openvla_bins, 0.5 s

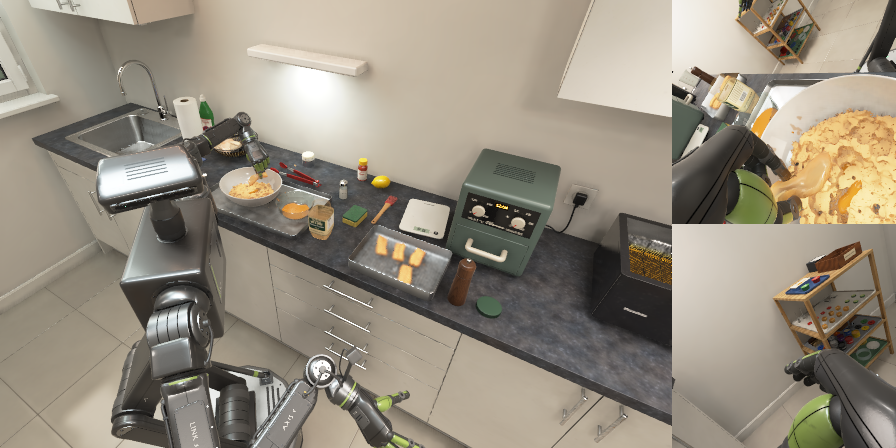R 162 416 758, 89 24 39, 16 63 -76, 96, tips 15 -12 123, 21 106 124, 4 106 126, -13 107 121, -27 101 104. L -323 -210 1530, 12 73 67, -50 -54 68, 8, tips 15 -30 124, 16 -62 126, 6 -43 70, -10 -41 62, -22 -39 57. Base. Camera 911, 1 -77 -63

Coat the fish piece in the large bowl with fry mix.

128 128 128 128 128 128 255 128 128 128 128 128 128 128 128 128 128 128 128 128 128 128 130 129 127 147 150 102 0 128 128 128 128 128 128 128 128 128 128 128 128 128 128 128 128 128 128
